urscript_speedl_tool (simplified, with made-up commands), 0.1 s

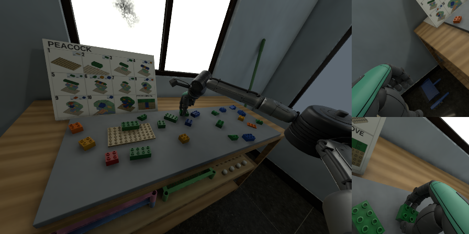R 94 292 539, 1 100 1, -8 -1 100, 26, tips 15 25 124, 24 65 125, 6 66 125, -10 43 56, -22 42 51. L -477 123 -81, 0 100 -1, 37 -1 -93, 53, tips 15 -13 125, 21 -81 125, 4 -81 126, -12 -82 122, -27 -84 109. Base. Head -28 12. Camera 341, 10 52 85, 98 -19 0

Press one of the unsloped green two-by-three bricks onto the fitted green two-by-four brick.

right: speedl(in_tool([0.149, -0.083, -0.081, -0.02, 0.00, -0.31]), a=5)
right: rq_move(225)
right: set_thumb([0.000, 0.000, 0.000])
right: set_index([0.000, 0.000, 0.000])
right: set_middle([0.000, 0.000, 0.000])
right: set_ring([0.000, 0.000, 0.000])
right: set_little([0.000, 0.000, 0.000])
left: speedl(in_tool([0.000, 0.000, 0.000, 0.00, 0.00, 0.00]), a=5)
left: rq_move(113)
left: set_thumb([0.000, 0.000, 0.000])
left: set_index([0.000, 0.000, 0.000])
left: set_middle([0.000, 0.000, 0.000])
left: set_ring([0.000, 0.000, 0.000])
left: set_little([0.000, 0.000, 0.000])
set_base([0.000, 0.000, 0.00])
set_head([0.00, 0.00])
